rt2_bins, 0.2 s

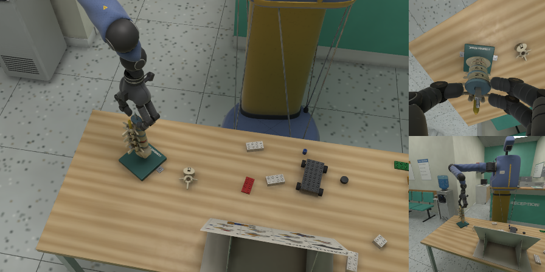R 530 -544 248, 11 -10 -99, 60 80 -1, 41, tips 0 -33 159, 15 31 160, -15 30 160. Base. Camera 1377 -249 1415, -56 -5 -83, -6 100 -1

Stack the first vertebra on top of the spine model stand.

0 128 128 128 128 128 128 173 128 128 128 128 128 128 128 128 128 128 128 128
